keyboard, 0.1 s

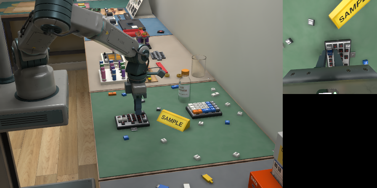R -25 616 1123, -1 100 0, 18 0 -98, 21. Base. Camera 652, -1 44 90, 100 2 0

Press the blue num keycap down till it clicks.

> r2
